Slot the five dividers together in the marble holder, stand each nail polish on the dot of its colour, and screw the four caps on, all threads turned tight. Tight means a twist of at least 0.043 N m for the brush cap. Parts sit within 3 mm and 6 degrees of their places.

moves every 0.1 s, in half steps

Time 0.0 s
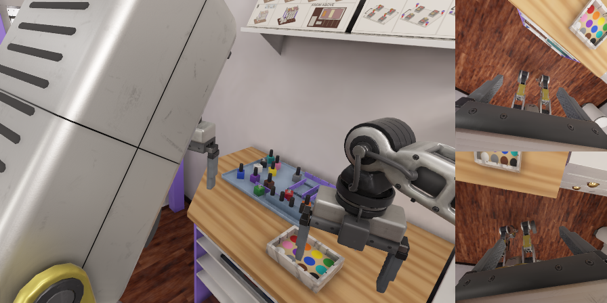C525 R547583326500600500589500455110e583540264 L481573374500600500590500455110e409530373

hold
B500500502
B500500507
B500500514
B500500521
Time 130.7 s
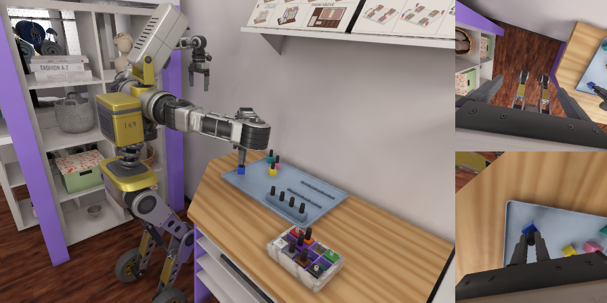C525 R522632509500600500543500590016e524572437 L466573593500600500569500428110e399530616

R514422462500492500500
R525424439500490500500
R533440421500486500500
R538456410497484500500
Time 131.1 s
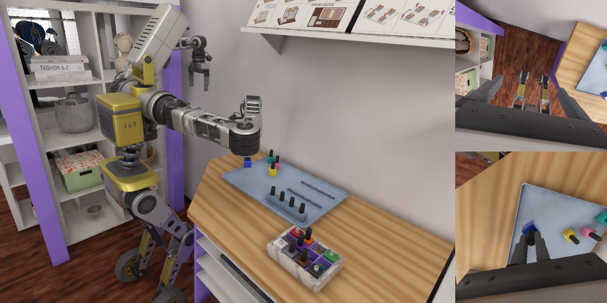C525 R527618495500600501535499594016e515570426 L466573593500600500569500428110e399530617

R538472404497484500500
R540480403500482500500e434516444
R540486400500482500500e437520452
R540490400499480498500e440520460
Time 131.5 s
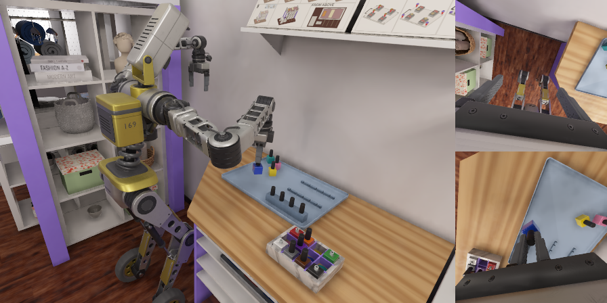C525 R535613474500600501523499597016e501574414 L466574593500600500569500428110e399531616

R542492399497480500500e449514468
R542492399498480501500e457502475
R540492400500480500500e459486478
R540492400499480498500e463474480
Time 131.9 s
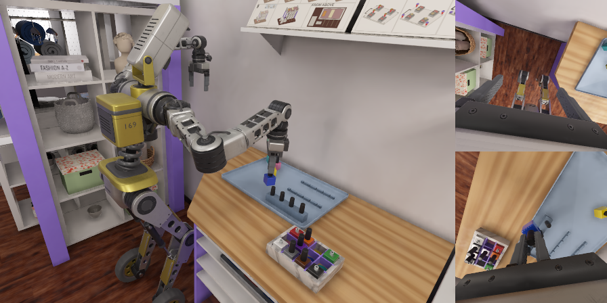C525 R544612452500600501508499600016e491574408 L466573593500600500569500428110e399531616

R540492400499480498500e469468485 Le498498501
R540490400499478498500
R542490402499478498500
R542492399499480498500
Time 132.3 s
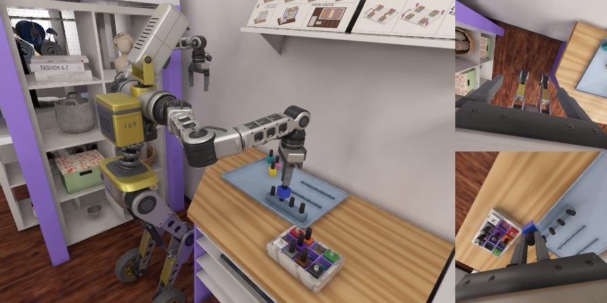C525 R552610430500600501493499600016e486570406 L466573593500600500569500428110e399530616

R542492399499480498500
R542490402499482498500e518502507
R542490402497482500500
R542496402497482500500
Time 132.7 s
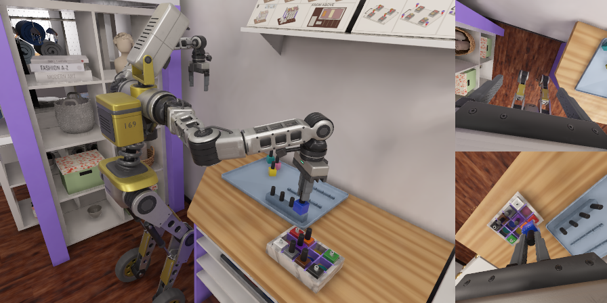C525 R561608408500600501479499598016e489569407 L466573593500600500569500428110e399530616

R539518409499484498500
R535544419499486498500
R527570443497488500500
R518584467497490500500
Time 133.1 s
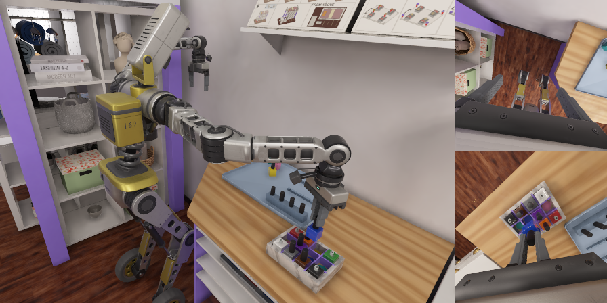C525 R566619393500600500470500595016e496569411 L466573593500600500569500428110e399530617

R509576486499492498500
R505556496
R501530502500498500500
hold
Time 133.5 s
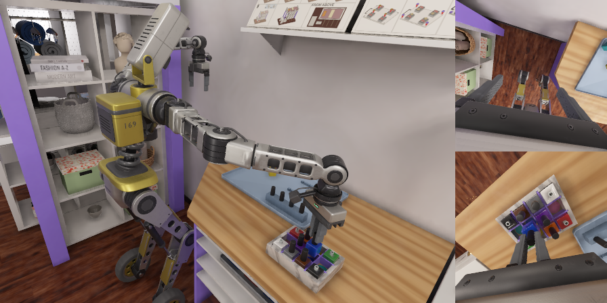C525 R567629392500600500467500594016e498570411 L466573593500600500569500428110e399530616

R500500500
hold
R500502500
R499508498500504500500e498508497
R496516498500506500500
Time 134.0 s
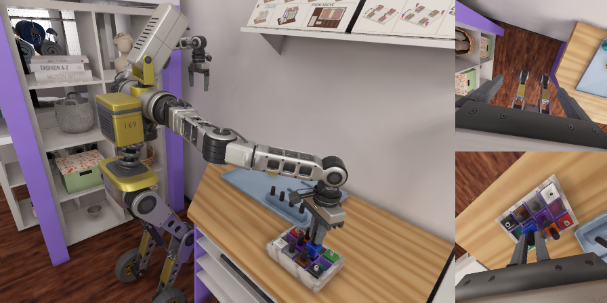C525 R567630392500600500469500595016e498571411 L466574593500600500569500428110e399530616

R496528498
R499536498500502500500
R502532499
R500524500
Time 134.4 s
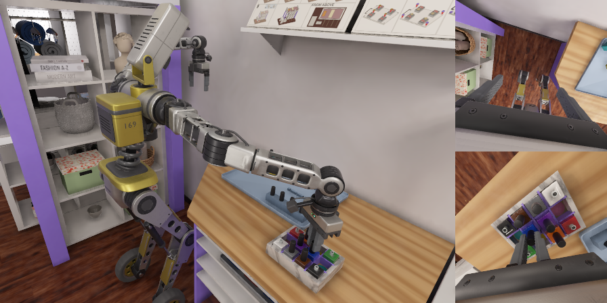C525 R567637391500600500470500595016e498572412 L466573593500600500569500428110e399530616

R500512500
R500504500
hold
hold
R500500500
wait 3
R500500500500500500510
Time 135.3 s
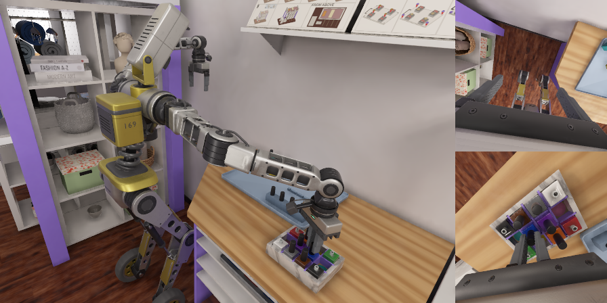C525 R567638391500600500470500595016e498572412 L466573593500600500569500428110e399530616

R500500500500500500508
hold
hold
R500492500
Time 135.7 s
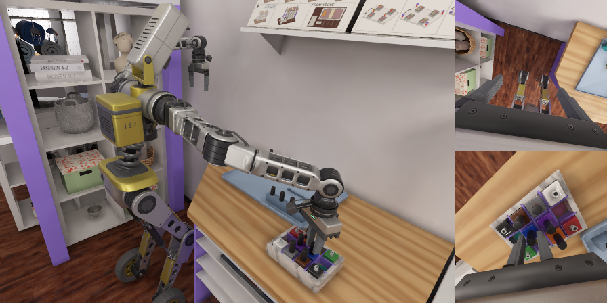C525 R567638391500600500470500595024e498572412 L466573593500600500569500428110e399530616

R500470500
R498456514
R495462551
R494476582500500500506
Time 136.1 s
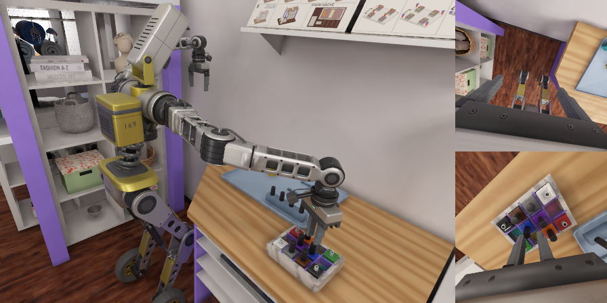C525 R566631396500600500470500595024e496570410 L466573593500600500569500428110e399530616

R494486599
R493492605e491504494
R491498609
R491498609
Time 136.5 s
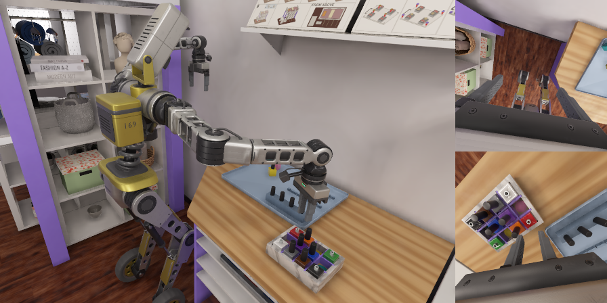C525 R565629418501600499470501595030e493570409 L466573593500600500569500428110e399530616

R493500608
R493500608
R493500608501498502500
R491498606
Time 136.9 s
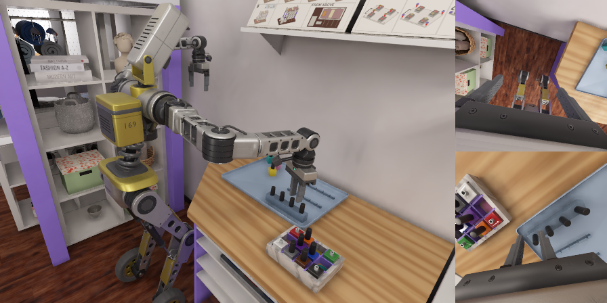C525 R564628441500600500470501595030e498570412 L466573593500600500569500428110e399530616

R491498606
R493500608
R493500608
R491498606
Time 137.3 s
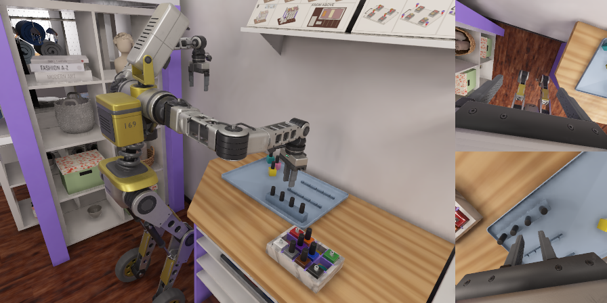C525 R562628464500600500470500595030e507570418 L466573593500600500569500428110e399530616

R491498606
R491500606
R493500608
R493500608
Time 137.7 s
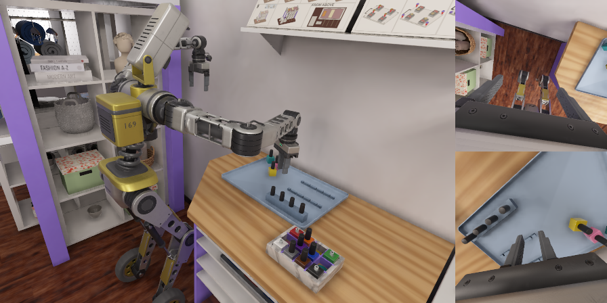C525 R561628487500600500469500595030e518572430 L466573593500600500569500428110e399530616

R491502606e547502570
R490504604502498499500e542500573
R492508600e538500574
R494514586
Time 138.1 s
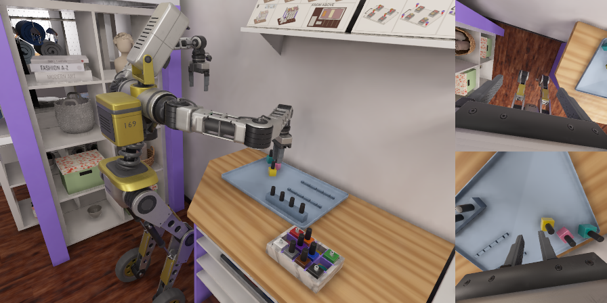C525 R559629510500600500469500595030e528573445 L466574593500600500569500428110e399530617

R496518562
R497518537
R498510514
hold
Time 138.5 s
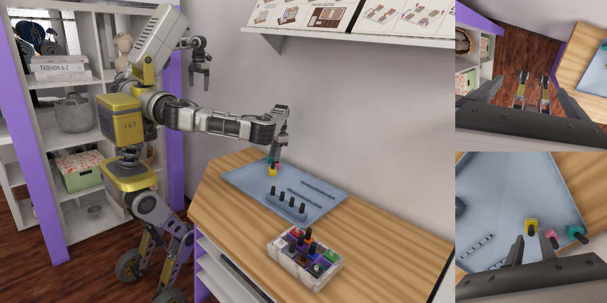C525 R559632519500600500469500595030e531574453 L466573593500600500569500428110e399530616

R500500500
hold
R500504500
R497512500500500503500
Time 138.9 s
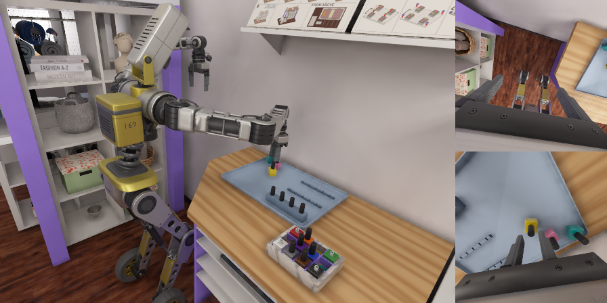C525 R559633519500600500469500595030e530574453 L466573593500600500569500428110e399531616

R497522500
R500530500500500500500
R500532500
R500526500
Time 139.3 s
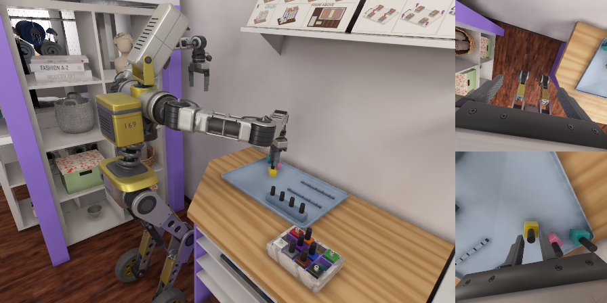C525 R559639519500600500469500595030e531576453 L466573593500600500569500428110e399531616

R499518498
hold
R500502500
R500500500500500500470
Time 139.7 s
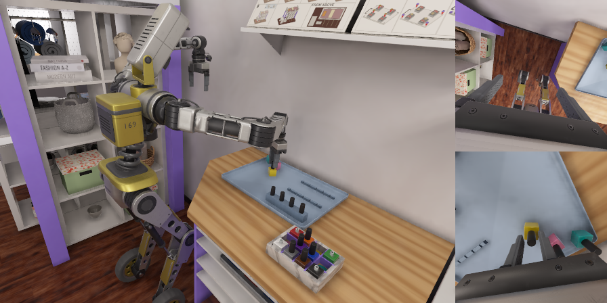C525 R559641519500600500469500595029e530576453 L466573593500600500569500428110e399531616

hold
R500500500
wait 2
R500488500
R500474500
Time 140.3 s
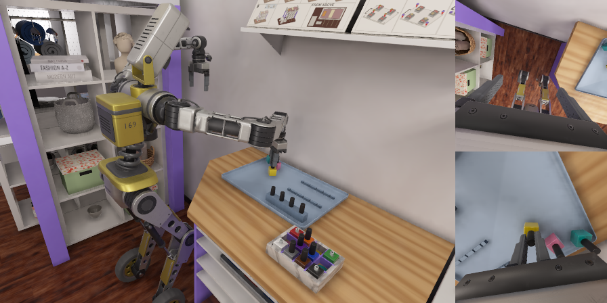C525 R559639519500600500469500595016e530576453 L466573593500600500569500428110e399531616

R502450496500498500500
R502428489500496500500
R506412471500494500500
R508410447500492500500
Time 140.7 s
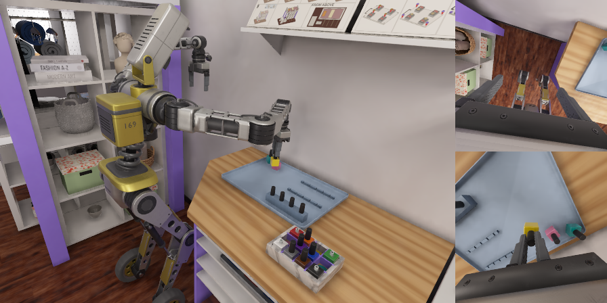C525 R560623514500600500465500594016e530572450 L466574593500600500569500428110e399531616

R511426424500488500500
R514446408498486501500
R515466396498486501500
R516480391500486500500
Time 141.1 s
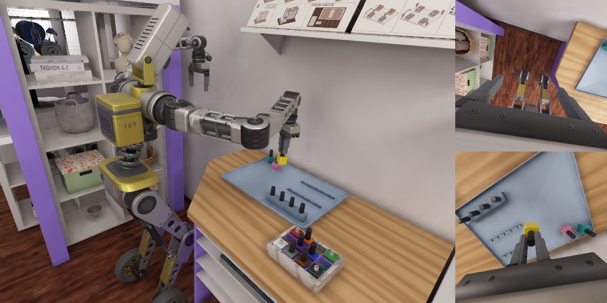C525 R562613494500600500456500590016e523570437 L466574593500600500569500428110e399531616

R515490389500484500500
R517496388500484500500
R517500388498484501500
R517500388498482501500
